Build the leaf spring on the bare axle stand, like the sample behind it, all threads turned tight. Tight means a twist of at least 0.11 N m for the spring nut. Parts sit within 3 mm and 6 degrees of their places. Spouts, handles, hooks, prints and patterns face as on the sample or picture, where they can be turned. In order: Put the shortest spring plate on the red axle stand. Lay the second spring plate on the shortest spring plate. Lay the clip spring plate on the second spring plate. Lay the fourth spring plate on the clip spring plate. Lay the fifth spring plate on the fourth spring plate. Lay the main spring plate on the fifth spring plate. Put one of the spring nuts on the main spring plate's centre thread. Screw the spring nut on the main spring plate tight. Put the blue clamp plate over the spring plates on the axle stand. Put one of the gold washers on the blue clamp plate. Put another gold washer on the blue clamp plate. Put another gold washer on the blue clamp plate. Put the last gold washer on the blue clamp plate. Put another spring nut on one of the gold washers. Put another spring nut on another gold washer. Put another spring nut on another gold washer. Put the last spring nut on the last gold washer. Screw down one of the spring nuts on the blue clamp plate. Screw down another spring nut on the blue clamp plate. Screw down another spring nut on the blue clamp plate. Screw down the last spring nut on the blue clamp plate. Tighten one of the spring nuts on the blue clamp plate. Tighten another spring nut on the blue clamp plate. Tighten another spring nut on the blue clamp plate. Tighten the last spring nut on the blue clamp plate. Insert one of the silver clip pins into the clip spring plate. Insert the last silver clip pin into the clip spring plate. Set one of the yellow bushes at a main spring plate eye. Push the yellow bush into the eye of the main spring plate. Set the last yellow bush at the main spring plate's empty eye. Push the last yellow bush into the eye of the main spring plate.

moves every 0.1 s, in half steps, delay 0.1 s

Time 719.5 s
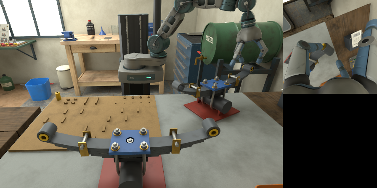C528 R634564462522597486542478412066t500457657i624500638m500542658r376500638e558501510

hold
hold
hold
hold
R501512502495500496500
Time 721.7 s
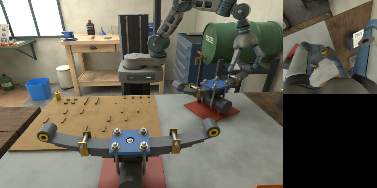C528 R634572463526594480540470413049t500465657i624500638m500533658r376500638e556499514

Rt500504500m500498500
Rt500504501m500500499
Rt500503499m500493498
Rt500513494i497500502m500476489r503500502
Rt500524487i494500505m500459477r505500505
Rt500532481i493500506m500451465r507500506
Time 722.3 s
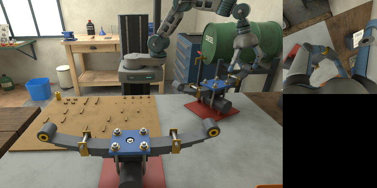C528 R634572463526595480540470413042t500469657i624500638m500531657r376500639e556499514

Rt500530482i493500505r507500505
Rt500529483i493500505m500452465r507500505
Rt500528484i493500505r507500505
Ri493500505r507500505
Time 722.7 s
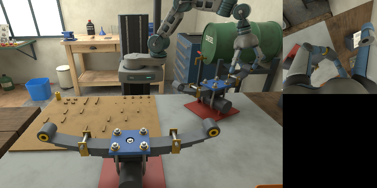C528 R634572463525595480540471413037t500473655i615500645m500529657r385500645e557499513

R497496499496500498500i493500505r507500505
R499496498493500497500i493500504r507500505
R499498498493500497500i493500504r507500504
Ri492500504r506500504
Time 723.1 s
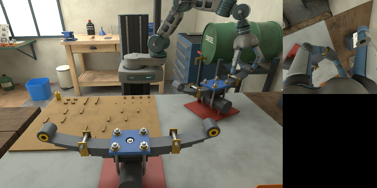C528 R634572462526594478540469414036t500473655i607500651m500528657r393500651e556499514

R499498498i493500504r504500502
Rt500528485i494500503r504500502
Rr501500500
Rt500515493i499500500m500473486
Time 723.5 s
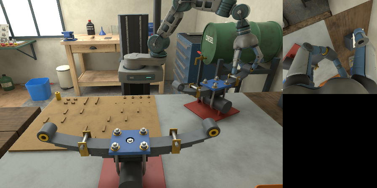C528 R634572462526594478540469414036t500473655i599500655m500528657r399500654e556499514

Rt500500499i503500499m500501500r498500499
R500500500t500498500m500502500
Rt500496500m500504500
Rt500490501i507500496m500510500r494500496
Rt500487502i513500492m500512500r487500491
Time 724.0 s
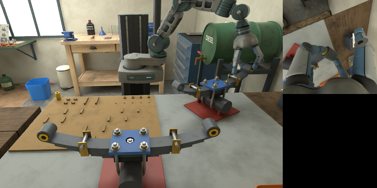C528 R634572462527594477540468414041t500470655i601500654m500531657r397500654e556499515

Rt500487502i517500488m500508500r486500490
Rt500496502i514500490r487500491
Ri511500491r492500494
Ri507500494r493500495
